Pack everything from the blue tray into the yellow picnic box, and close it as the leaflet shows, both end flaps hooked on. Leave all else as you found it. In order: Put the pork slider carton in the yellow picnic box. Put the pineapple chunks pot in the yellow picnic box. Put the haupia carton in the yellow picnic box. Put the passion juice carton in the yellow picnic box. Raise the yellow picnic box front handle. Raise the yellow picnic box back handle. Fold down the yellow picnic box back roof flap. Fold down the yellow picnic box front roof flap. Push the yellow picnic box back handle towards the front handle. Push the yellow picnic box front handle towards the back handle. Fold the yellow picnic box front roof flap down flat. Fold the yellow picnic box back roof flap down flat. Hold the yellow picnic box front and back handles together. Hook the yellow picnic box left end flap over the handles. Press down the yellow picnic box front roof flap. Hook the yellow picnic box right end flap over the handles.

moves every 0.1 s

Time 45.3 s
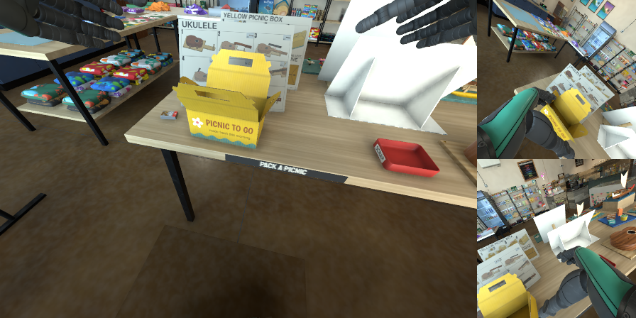C546 R560508334455560566583500556096t515488623i521606624m504606625r487607622l472604602e628504249 L471506320575539553564478426096t515512623i521394624m504394625r487393622l472396602e391539258

R499502502 L500502502
R499497502 L500497501
R499490501e504494487 L500491500e504490502
R499482500501500500500e503479481 L500482499501500500500e507486501
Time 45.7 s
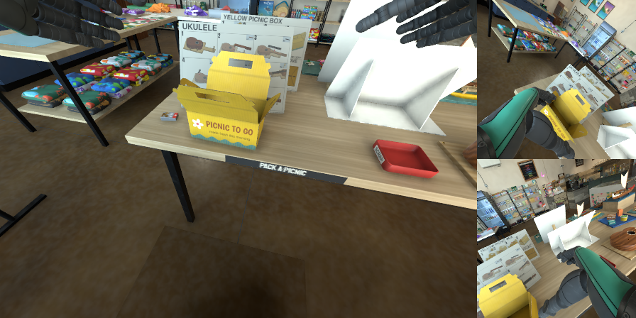C545 R560507334455560566583501556096t515488623i521606624m504606625r487607622l472604602e628504248 L471505320575539553564477427096t515512623i521394624m504394625r487393622l472396602e391540258

R499474499e502468477 L500475498e508479498
R499472499e500466478 L500473499e509476499
R499474501e501469479 L500475501e508475499
R499477504e501472480 L500478504e507475498
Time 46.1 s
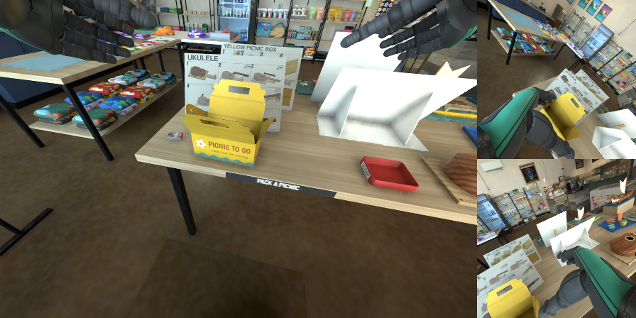C542 R559508340455559567583500556096t515488623i521606624m504606625r487607622l472604602e625499248 L470506326575539554564479426096t515512623i521394624m504394625r487393622l472396602e394546265

R499482504e503476482 L500482504e504477495
R499481503e503477482 L500481503e504477495
R499481503e503478482 L500481502e504478495
R499481503e503478482 L500482502e505479496
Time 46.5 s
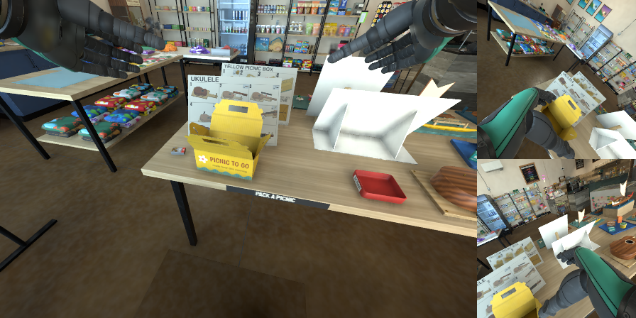C539 R558511346455559567583500556096t515488623i521606624m504606625r487607622l472604602e622497251 L469509332575539554564478426096t515512623i521394624m504394625r487393622l472396602e396551269

R500483504e503478482 L500483503e506480497
R500483505e503477482 L500483504e507481498
R499486505499500500500e503478483 L500487504499500500500e507484496
R499492504e505484484 L500493504e507490497
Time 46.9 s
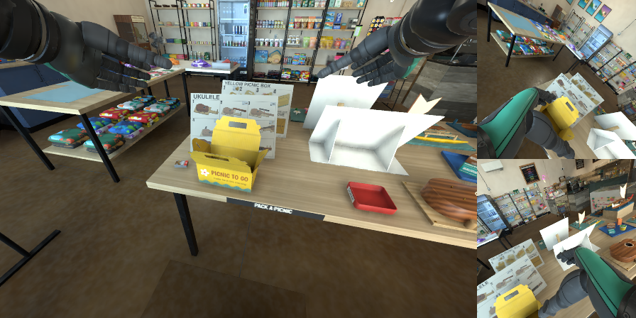C536 R557515351455560566583500556096t515488623i521606624m504606625r487607622l472604602e619494253 L468513337575539554564478427096t515512623i521394624m504394625r487393622l472396602e399557272

R499499504e506496485 L499500504e505496500
hold
hold
hold
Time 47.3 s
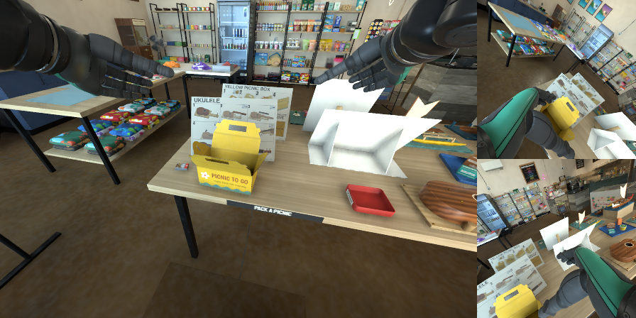C536 R557517352455560566583501556096t515488623i521606624m504606625r487607622l472604602e618492253 L468515338575540553564478427096t515512623i521394624m504394625r487393622l472396602e401559272

R500499502
hold
R499502502499500502500
R498505502497500505500
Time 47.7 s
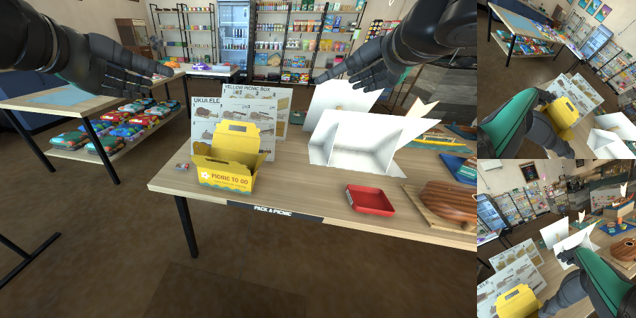C536 R557517352454560565583503556096t515488623i521606624m504606625r487607622l472604602e618492253 L468514338575539554564478427096t515512623i521394624m504394625r487393622l472396602e401559272

R497508503496500508500e511512486
R496510502494500511500e512513486
R494512501493500515500e514516487
R491514500491500520500e516520487
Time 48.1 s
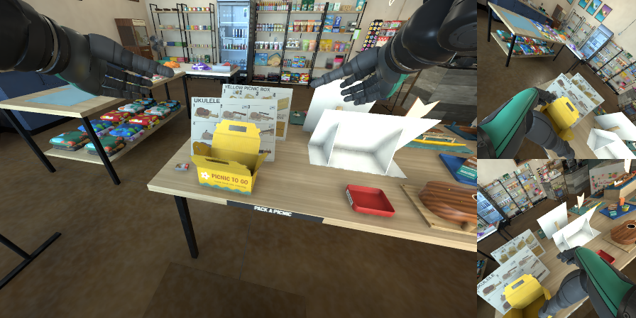C536 R555522351443556560580522556096t515488623i521606624m504606625r487607622l472604602e620494254 L468515338575539554564478427096t515512623i521394624m504394625r487393622l472396602e401559272

R489515499489500524500e516522487
R487515499488500527500e517525488
R485513499487500530500e517526489
R482510498485501534500e518528490
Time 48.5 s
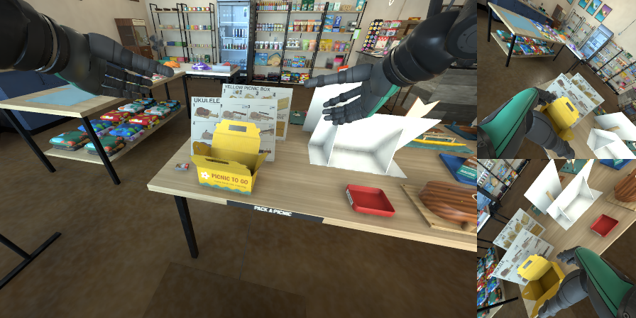C536 R548527349423539551563562548096t515488623i521606624m504606625r487607622l472604602e623499254 L468514338575539554564478427096t515512623i521394624m504394625r487393622l472396602e401559272

R481506498483502538500e518531490
R480502499482502541500e517533491
R480498502481503543500e516534492
R481492505479504546500e515534493
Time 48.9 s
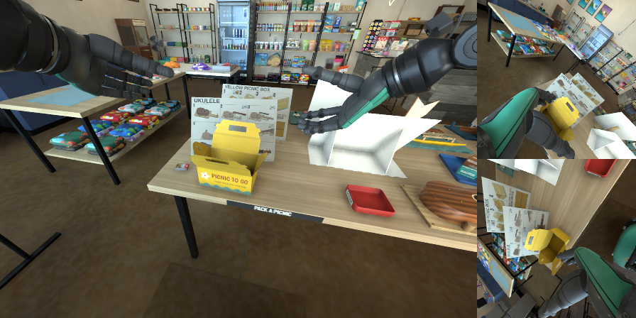C536 R541526347413507549524593528096t515488623i521606624m504606625r487607622l472604602e627508255 L468515338575539554564478427096t515512623i521394624m504394625r487393622l472396602e401559272

R483489509477505548500e513534495
R487487513475506550500e511534497
R492486519472507551500e510533498
R498487524469508551500e507526498
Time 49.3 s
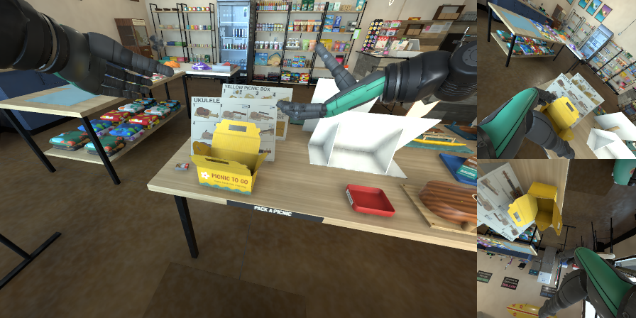C536 R538517350432466565448585490096t515488623i521606624m504606625r487607622l472604602e630519258 L468514338575539554564478427096t515512623i521394624m504394625r487393622l472396602e401559272

R503490530467509551500e505521499
R509501535466510547500e503515499
R513513538464509541500e502507498
R512512536465505539500e501504499
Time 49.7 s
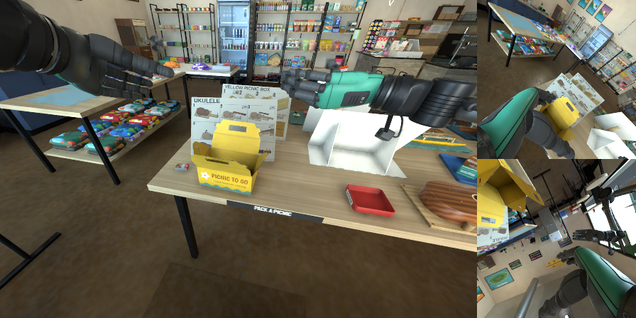C536 R545518361464473589408525470096t515488623i521606624m504606625r487607622l472604602e630524260 L468514338575539554564478427096t515512623i521394624m504394625r487393622l472396602e401559272

R507506533468502538500e500498500
R512549537460506534500e498495503
R513571535457508531500e498495503
R512577529450510537500e499498502
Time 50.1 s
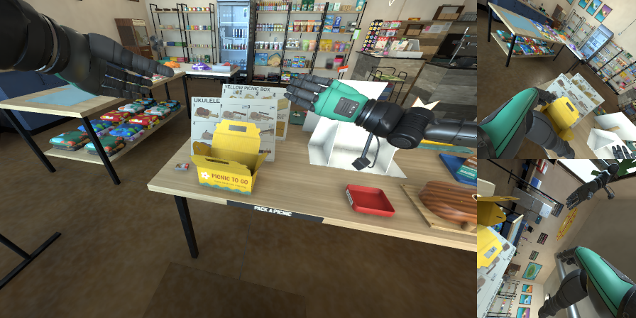C536 R551537373476513596409463483096t515488623i521606624m504606625r488607622l472604602e627519266 L468514338575539554564478427096t515512623i521394624m504394625r487393622l472396602e401559272

R503550523450510546500e500500501
R497529521448511554500e500502501
R486518518453508546500 L500500501
R503536512459508527500e500492494
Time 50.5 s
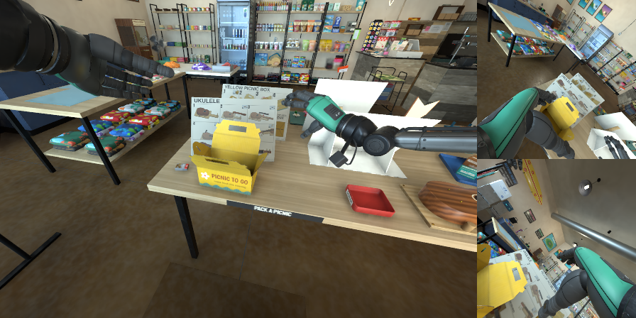C536 R547551378464554576447421531096t515488623i521606624m504606625r488607622l472604602e621514276 L468514338575539554564478427096t515512623i521394624m504394625r487393622l472396602e401559272

R549553501455515519500e521513464
R571558487449519520500
R550558471448514523500e534554445
R515560464449506522500e519555463
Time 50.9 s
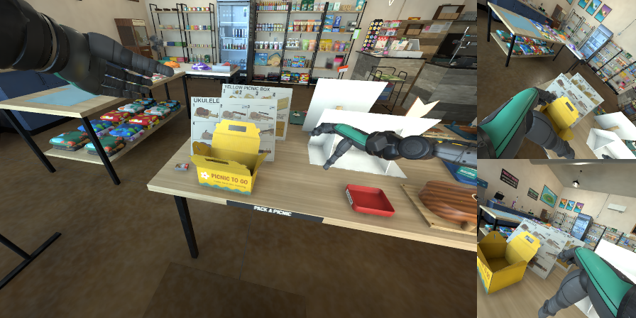C536 R569575366452583530482457589096t515488623i521606624m504606625r488607622l472604602e629526263 L468514338575539554564478426096t515512623i521394624m504394625r487393622l472396602e400559273

R494556471451503520500e507553481
R478548477458495511500e499549497
R463544478466485503500e491546512
R453532474473478499500e487529519
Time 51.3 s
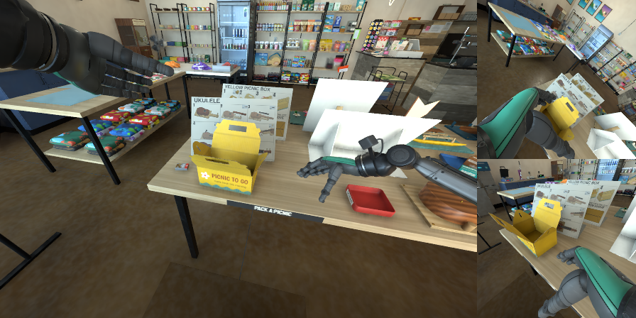C536 R558594348443578476472509596096t515488623i521606624m504606625r487607622l472604602e628556262 L468514338575539554564478427096t515512623i521394624m504394625r487393622l472396602e401559272

R453526469478476497500e487519518
R451482500497481500500e484516523
R449442527514487504500e480511529
R463416531518491507500e488494525
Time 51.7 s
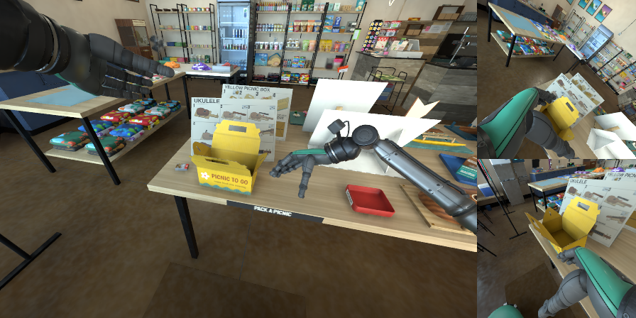C536 R538582347450578462449509585096t515488623i521606624m504606625r487607622l472604602e616567277 L468514338575539554564478427096t515512623i521394624m504394625r487393622l472396602e401559272

R484414520516494505500e501478515
R499448507507497503500
R503484499
R502503500498500501500
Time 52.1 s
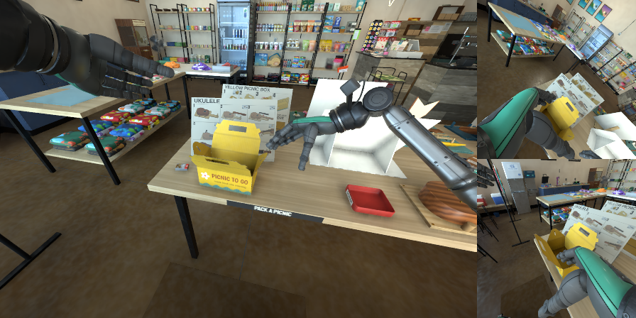C536 R536564349449579467445500583096t515488623i521606624m504606625r487607622l472604602e613563285 L468514338575539554564478427096t515512623i521394624m504394625r487393622l472396602e401559272

hold
hold
hold
hold
hold
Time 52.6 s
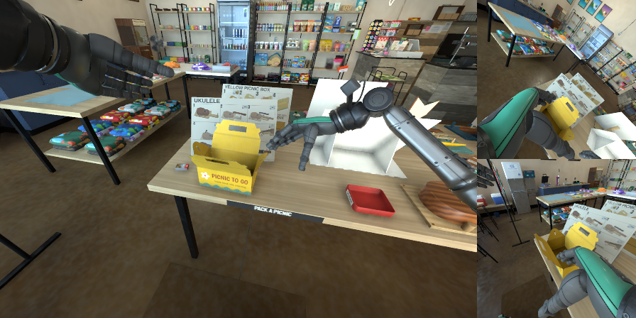C536 R536564349449579466445500583096t515488623i521606624m504606625r487607622l472604602e613563284 L468514338575539554564478427096t515512623i521394624m504394625r487393622l472396602e401559272

hold
R501501505
hold
R501501505
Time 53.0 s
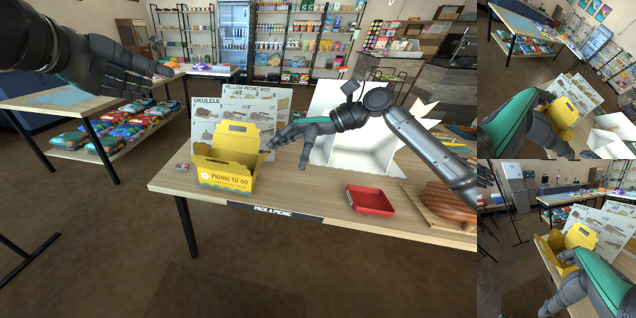C536 R537564350449579466445500583096t515488623i521606624m504606625r487607622l472604602e613563284 L468514338575539554564478427096t515512623i521394624m504394625r487393622l472396602e401559272

hold
hold
R500501503 L497508504500505503500
L494515505500510507500
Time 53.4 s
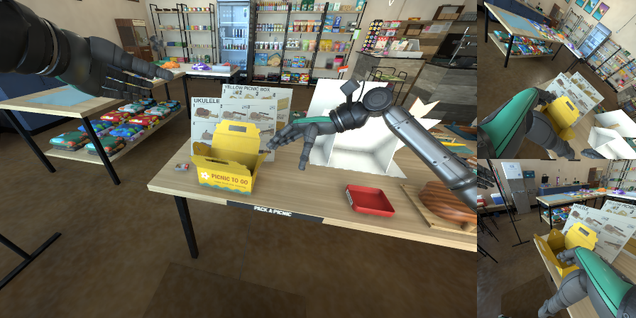C536 R536564350449579466445500583096t515488623i521606624m504606625r487607622l472604602e613563285 L468515338575540552563479425096t515512623i521394624m504394625r487393622l472396602e400559272

L491520506500513510500
L491521506501515510500
L491522506501516511500
L491522507501516511500
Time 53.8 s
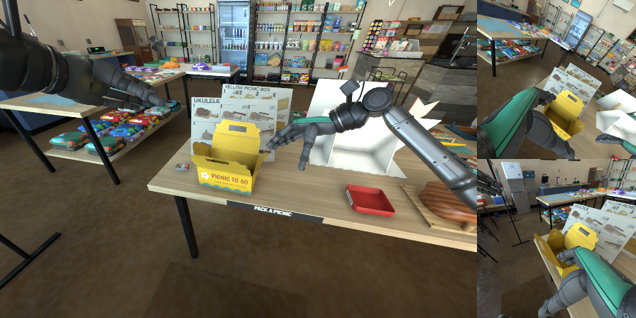C536 R536564350449579466445500583096t515488623i521606624m504606625r487607622l472604602e613563285 L465524339578551536548488413096t515512623i521394624m504394625r487393622l472396602e397563265

L492522507501516511500
L492522507501516511500
L491522506501516511500
L491521506501516511500
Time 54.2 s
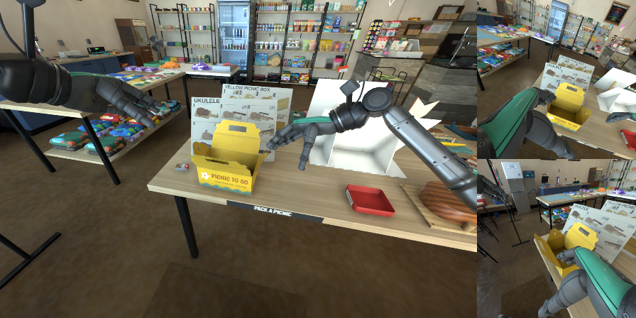C536 R536564350449579466445500583096t515488623i521606624m504606625r487607622l472604602e613563285 L461534340575563519528495404096t515512623i521394624m504394625r487393622l472396602e395565262

L492521506501516511500
L492522507501515511500
L492523507501515511500
L492522507501515511500
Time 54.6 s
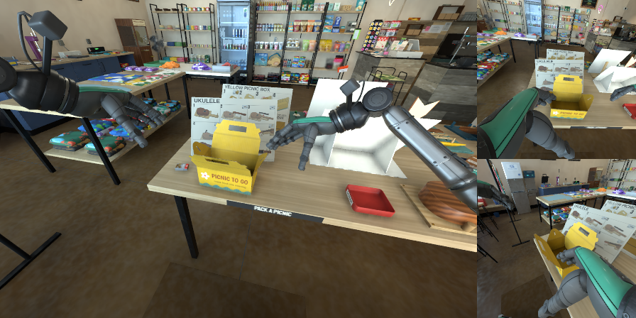C536 R536564350449579466445500583096t515488623i521606624m504606625r487607622l472604602e613563285 L458543341566575504506499400096t515512623i521394624m504394625r487393622l472396602e395565262

L493520506501514510500
L494517505500512508500
L496511504500507505500
hold
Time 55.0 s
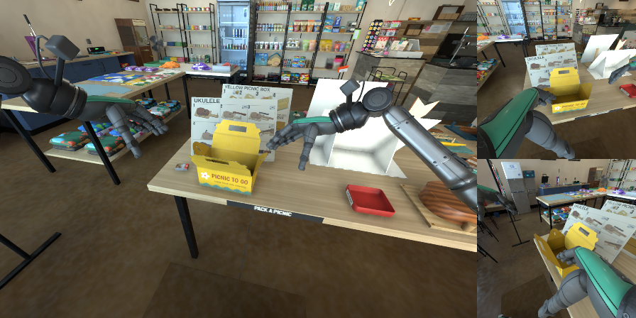C536 R536564350449579466445500583096t515488623i521606624m504606625r487607622l472604602e613563285 L455550342557582493489500401096t515512623i521394624m504394625r487393622l472396602e396565264

hold
hold
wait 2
L499501505
hold
